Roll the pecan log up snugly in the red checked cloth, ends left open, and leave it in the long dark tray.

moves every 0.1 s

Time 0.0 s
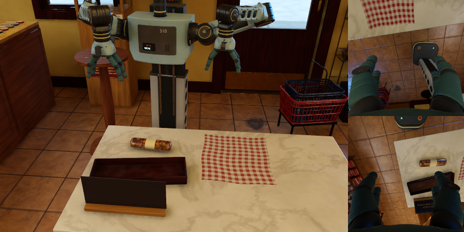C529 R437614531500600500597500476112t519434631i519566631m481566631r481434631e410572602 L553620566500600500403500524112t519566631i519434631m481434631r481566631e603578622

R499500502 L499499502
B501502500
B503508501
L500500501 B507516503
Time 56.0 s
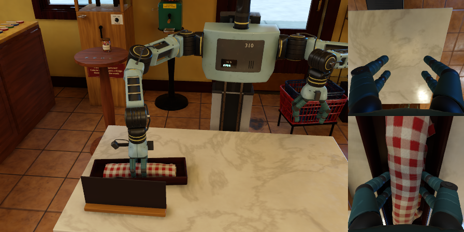C529 R471682473500600500497500600055t518464631i519535631m481535631r481464631e467604546 L626645504500600500599500487070t519543631i519457631m481457631r481543631e690599545

Rt500501500m500503501r500506501
Ri500503501m500501501r500501500
Rr500499500
Ri500500501m500498500r500498500
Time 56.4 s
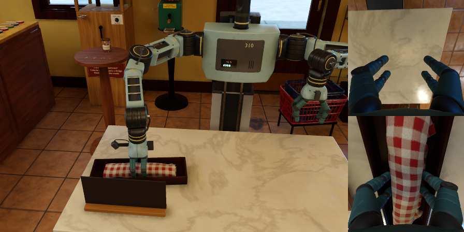C529 R470682473500600500497500600056t518465631i519537632m481537632r481466631e467604546 L626645504500600500599500487070t519543631i519457631m481457631r481543631e690599545

R500497501i500498500
R500493501t501499499i500497499r500499500
R501484501
R501474501i500499500
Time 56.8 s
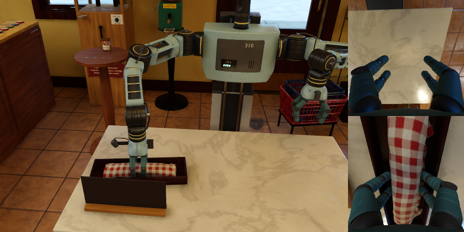C529 R471680473500600500497500600054t519464631i519535631m481535631r481465631e467603546 L626645504500600500599500487070t519543631i519457631m481457631r481543631e690599545

R501461501i500501500
R500450501t499500501
R503443506
R508440514e492471512
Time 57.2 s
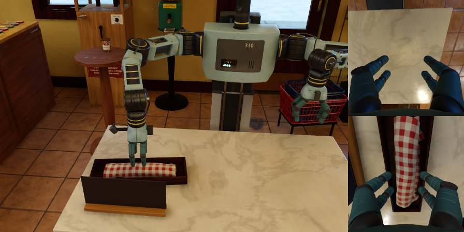C529 R471664473500600500497500600055t518464631i519535631m481535631r481465631e465598548 L626645504500600500599500487070t519543631i519457631m481457631r481543631e690599545

R515446525e486473522
R521456536
R523468539
R520480534
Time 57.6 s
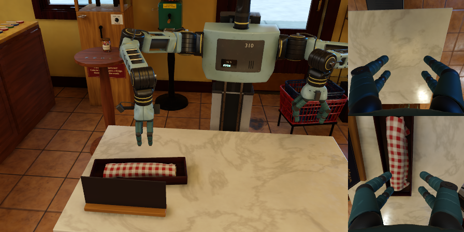C529 R477651483500600499497501600055t518464631i519536631m481535631r481465631e459590557 L626645504500600500599500487070t519543631i519457631m481457631r481543631e690599545

R514488524
R508495514
hold
hold
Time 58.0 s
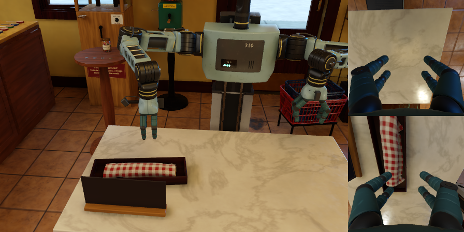C529 R480649487500600500497500600055t518464631i519536631m481535631r481465631e457589561 L626645504500600500599500487070t519543631i519457631m481457631r481543631e690599545

hold
hold
hold
hold
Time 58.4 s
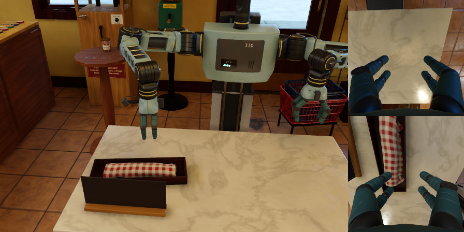C529 R480649488500600500497500600055t518464631i519536631m481535631r481465631e457589561 L626645504500600500599500487070t519543631i519457631m481457631r481543631e690599545

hold
hold
hold
hold
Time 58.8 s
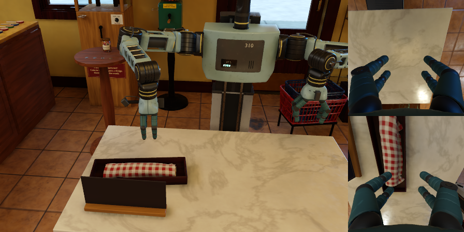C529 R480649488500600500497500600055t518464631i519536631m481535631r481465631e457589561 L626645504500600500599500487070t519543631i519457631m481457631r481543631e690599545

done
